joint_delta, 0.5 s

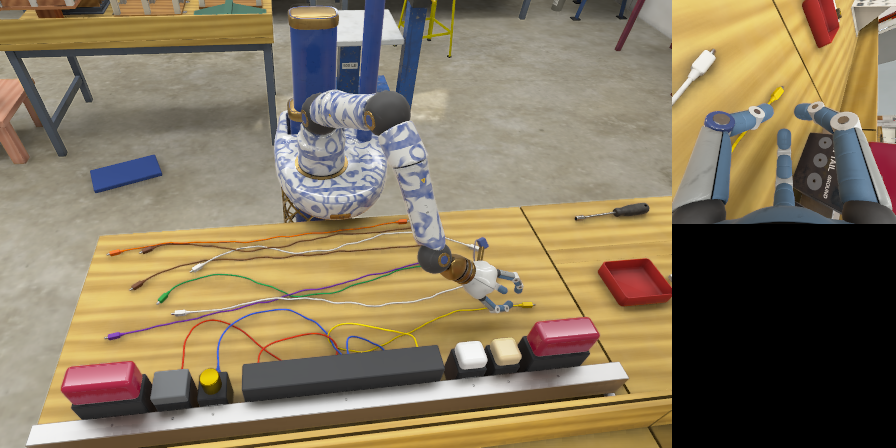R joints -21 55 3 91 -90 -44 101, 549 410 63, 9 82 -56, 88 20 43, 29, tips 0 -23 146, 19 11 146, -19 12 146. Torso joints 525. Base. Camera 1137 -112 962, -69 10 -72, 13 99 2

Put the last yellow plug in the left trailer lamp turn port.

R487517492469469497526499t500500500i500500500m501500500 B500500500
